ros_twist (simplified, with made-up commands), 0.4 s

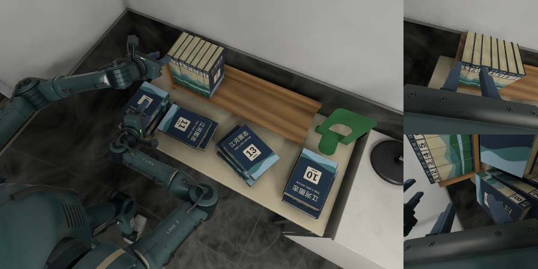R 496 69 926, 88 25 -40, -39 -11 -91, 62. L 666 84 1033, 86 0 -52, 0 -100 1, 35. Base. Camera 262 -359 1695, 30 24 -92, 49 -87 -7

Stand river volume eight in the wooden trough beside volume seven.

right_twist: {linear: {x: -0.023, y: 0.178, z: -0.008}, angular: {x: -0.01, y: 0.04, z: 0.16}}
right_gripper: {position: 0.062}
left_twist: {linear: {x: 0.000, y: 0.000, z: 0.000}, angular: {x: 0.00, y: 0.00, z: 0.00}}
left_gripper: {position: 0.035}
cmd_vel: {linear: {x: 0.000, y: 0.000}, angular: {z: 0.000}}
